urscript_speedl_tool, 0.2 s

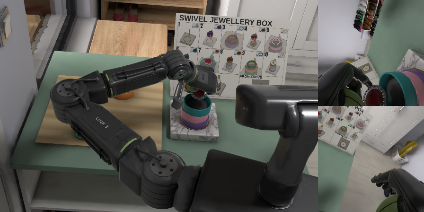R 501 631 771, 0 100 0, 30 0 95, 96, tips 15 -12 123, 21 106 124, 4 106 125, -13 107 122, -28 104 102. L 183 794 1016, -4 78 62, -100 -6 2, 33, tips 15 -14 124, 15 -80 125, 6 -45 63, -10 -43 56, -22 -41 51. Base. Camera 951, 4 65 76, 100 -7 0

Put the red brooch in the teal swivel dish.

speedl(in_tool([0.000, 0.000, 0.000, 0.00, 0.00, 0.00]), a=5) # right
rq_move(0) # right
set_thumb([0.000, 0.000, 0.000]) # right
set_index([0.000, 0.000, 0.000]) # right
set_middle([0.000, 0.000, 0.000]) # right
set_ring([0.000, 0.000, 0.000]) # right
set_little([0.000, 0.000, 0.000]) # right
speedl(in_tool([0.000, 0.000, 0.003, 0.00, 0.00, 0.00]), a=5) # left
rq_move(207) # left
set_thumb([0.000, 0.000, 0.000]) # left
set_index([0.000, 0.000, 0.000]) # left
set_middle([0.000, 0.000, 0.000]) # left
set_ring([0.000, 0.000, 0.000]) # left
set_little([0.000, 0.000, 0.000]) # left
set_base([0.000, 0.000, 0.00])
